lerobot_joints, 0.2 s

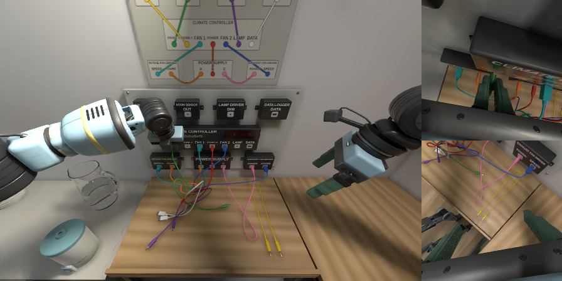R joints 128 70 -87 123 105 -81 1, 426 -270 306, 22 29 -93, 80 -60 1, 110. L joints 115 31 -87 90 68 -80 62, 631 150 245, 48 0 -88, 3 -100 1, 11. Torso joints 447. Base. Head 0 34. Camera 177 0 580, 83 0 -55, 0 -100 0
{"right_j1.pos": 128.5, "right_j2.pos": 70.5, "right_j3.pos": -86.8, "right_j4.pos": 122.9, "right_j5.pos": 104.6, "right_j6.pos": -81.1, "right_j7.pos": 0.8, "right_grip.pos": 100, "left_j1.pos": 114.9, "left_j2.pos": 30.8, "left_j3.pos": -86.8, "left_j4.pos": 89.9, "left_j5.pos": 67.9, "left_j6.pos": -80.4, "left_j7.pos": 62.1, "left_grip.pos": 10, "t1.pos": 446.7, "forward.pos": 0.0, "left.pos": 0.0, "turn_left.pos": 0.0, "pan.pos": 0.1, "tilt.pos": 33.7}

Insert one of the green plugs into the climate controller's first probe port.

{"right_j1.pos": 128.3, "right_j2.pos": 70.3, "right_j3.pos": -86.9, "right_j4.pos": 122.5, "right_j5.pos": 104.6, "right_j6.pos": -81.1, "right_j7.pos": 0.6, "right_grip.pos": 100, "left_j1.pos": 114.7, "left_j2.pos": 30.4, "left_j3.pos": -86.9, "left_j4.pos": 88.8, "left_j5.pos": 67.1, "left_j6.pos": -79.5, "left_j7.pos": 61.6, "left_grip.pos": 0, "t1.pos": 446.7, "forward.pos": 0.2, "left.pos": 0.0, "turn_left.pos": 0.0, "pan.pos": 0.1, "tilt.pos": 33.6}
